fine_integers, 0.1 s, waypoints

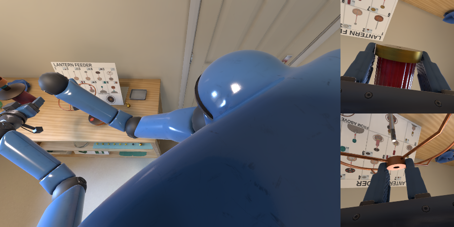R 711 5 1136, 68 -3 -73, 4 100 0, 27. L 801 175 1127, 85 -36 -38, 38 92 0, 65. Base. Camera 78 -48 1584, 34 -37 -86, -73 -68 0
71126,532,113643,520,23940,-223,2709,80059,17462,112727,3820,19293,-2619,6490,0,0,0

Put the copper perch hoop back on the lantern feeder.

71269,680,111446,458,23890,-181,1556,79953,17306,112810,3823,19266,-2614,5400,-68,-13,-2
